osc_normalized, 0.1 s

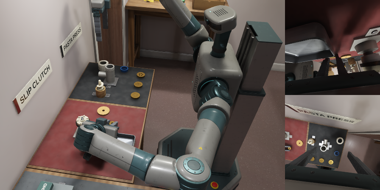R 613 -38 252, 0 0 -100, 0 -100 0, 128. L 504 339 18, -13 -81 -57, 99 -15 0, 24. Base. Camera 330 1034 770, 5 -77 -64, -99 -10 4

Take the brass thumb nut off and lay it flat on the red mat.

[0.000, 0.000, 0.000, 0.000, 0.000, 0.000, -1.00, -0.002, -0.004, -0.002, 0.000, 0.000, 0.000, 0.37, 0.000, 0.000, 0.000]
